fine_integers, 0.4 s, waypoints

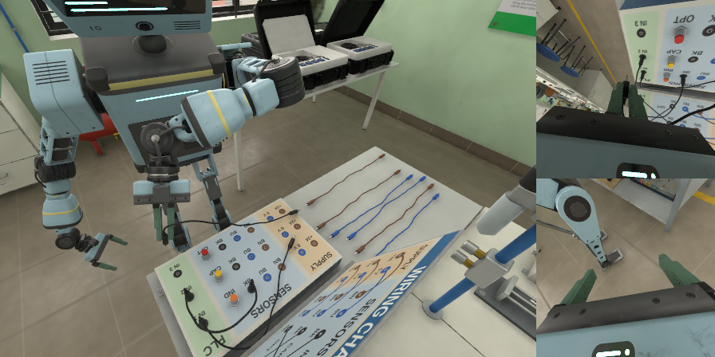R 75 -374 481, 27 63 -73, 90 -44 -5, 110. L 495 -111 1039, 57 -26 -78, 23 96 -16, 12. Base. Camera 873 -62 1512, -64 35 -69, 46 89 3
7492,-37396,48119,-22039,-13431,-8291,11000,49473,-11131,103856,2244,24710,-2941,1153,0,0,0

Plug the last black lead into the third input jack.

7490,-37374,48126,-22036,-13430,-8294,11000,50147,-15211,101884,3838,24270,-1791,0,-1,14,0
